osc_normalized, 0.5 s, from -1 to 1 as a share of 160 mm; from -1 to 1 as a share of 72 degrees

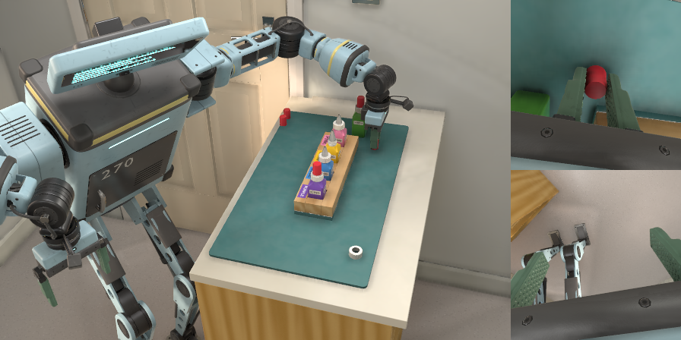R 385 -314 195, 0 0 -100, 0 -100 0, 110. L 373 654 37, 0 0 -100, 43 -90 0, 22. Base. Camera 1263 -571 1074, -61 51 -60, 68 73 -6

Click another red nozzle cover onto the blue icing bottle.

[0.000, 0.000, 0.000, 0.000, 0.000, 0.000, -1.00, 0.005, -0.106, 0.581, 0.000, -0.001, 0.057, 0.65, 0.000, 0.000, 0.000]
